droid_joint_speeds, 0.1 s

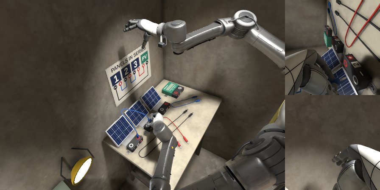R joints 113 29 -88 82 28 -54 89, 787 162 594, 73 17 -66, 61 28 74, 104, tips 9 -10 133, 25 112 135, 7 113 135, -11 113 131. L joints 26 59 -53 118 2 -35 -5, 648 233 105, 79 21 -57, -27 96 -1, 0, tips 18 -40 123, 19 -62 124, 7 -48 71, -11 -46 63. Torso joints 739. Base. Camera 124 628 915, 61 -43 -66, -64 -76 -10

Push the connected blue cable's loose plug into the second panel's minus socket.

[0.00, 0.00, 0.00, 0.00, 0.00, 0.00, 0.00, 0.00, 0.000, 0.000, 0.000, 0.000, 0.000, 0.000, 0.000, 0.000, 0.000, 0.000, 0.000, 0.000, -0.33, -0.48, 0.30, -0.44, -0.86, 0.28, -0.07, 1.00, 0.000, 0.000, 0.000, 0.000, 0.014, -0.011, 0.000, 0.000, 0.000, 0.000, 0.000, 0.000, 0.002, 0.000, 0.000, 0.00]
